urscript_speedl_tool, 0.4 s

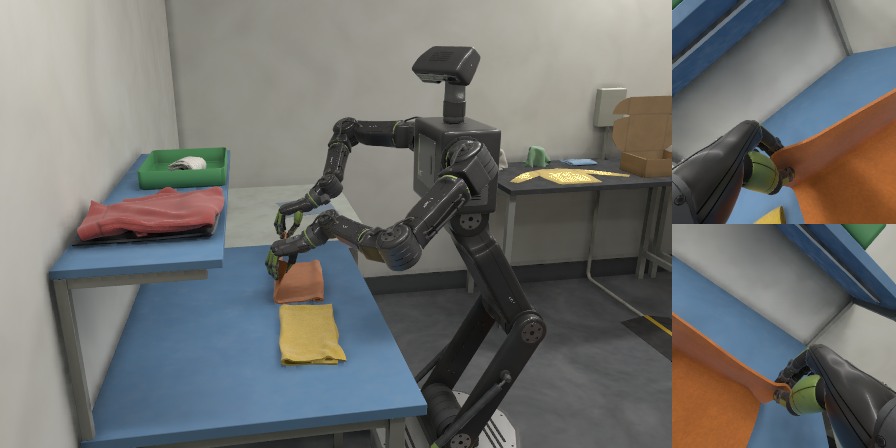R -179 643 1830, -29 95 -8, -95 -30 -8, 1, tips 15 38 125, 21 55 126, 4 54 125, -12 48 122, -27 50 109. L -179 668 1571, -31 95 4, 95 30 4, 1, tips 15 -36 124, 21 -52 126, 4 -53 125, -13 -47 122, -27 -49 109. Base. Camera 1574, 0 31 95, 100 1 0

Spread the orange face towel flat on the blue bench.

speedl(in_tool([-0.002, -0.088, 0.007, -0.44, -0.01, -0.02]), a=5) # right
rq_move(255) # right
set_thumb([0.000, 0.000, 0.000]) # right
set_index([0.000, 0.000, 0.000]) # right
set_middle([0.000, 0.000, 0.000]) # right
set_ring([0.000, 0.000, 0.000]) # right
set_little([0.000, 0.000, 0.000]) # right
speedl(in_tool([0.001, 0.059, 0.002, 0.46, 0.00, 0.03]), a=5) # left
rq_move(255) # left
set_thumb([0.000, 0.000, 0.000]) # left
set_index([0.000, 0.000, 0.000]) # left
set_middle([0.000, 0.000, 0.000]) # left
set_ring([0.000, 0.000, 0.000]) # left
set_little([0.000, 0.000, 0.000]) # left
set_base([0.000, 0.000, 0.000])
